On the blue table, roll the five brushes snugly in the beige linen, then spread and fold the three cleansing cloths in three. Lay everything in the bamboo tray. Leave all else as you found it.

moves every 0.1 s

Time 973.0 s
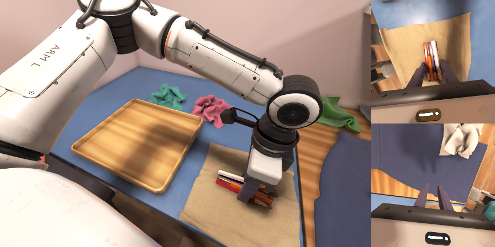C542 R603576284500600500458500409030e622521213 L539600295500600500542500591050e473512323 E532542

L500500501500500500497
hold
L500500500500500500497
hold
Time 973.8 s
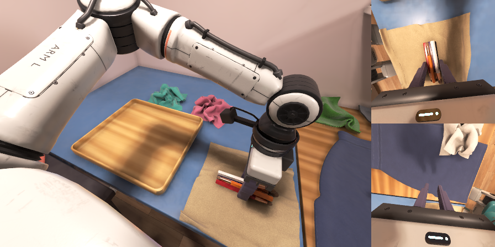C542 R603576284500600500458500409030e622521213 L539600295500600500542500591041e473512324 E532542

L500500500500500500505
hold
hold
hold
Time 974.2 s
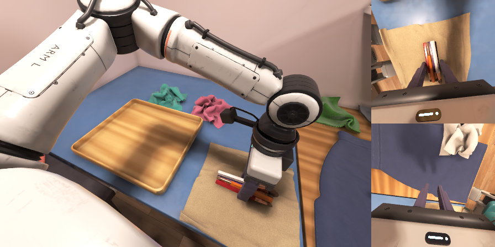C542 R603576284500600500458500409030e622521213 L539600295500600500542500591046e473512323 E532542

hold
hold
hold
hold
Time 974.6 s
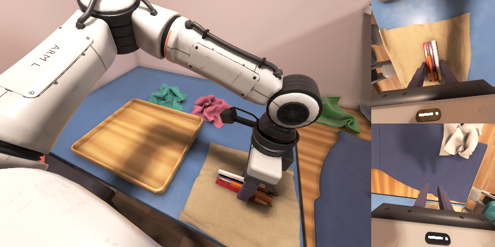C542 R603576284500600500458500409030e622521213 L539600295500600500542500591046e473512323 E532542

hold
L500499500
L500497500
L500495501
L499494501
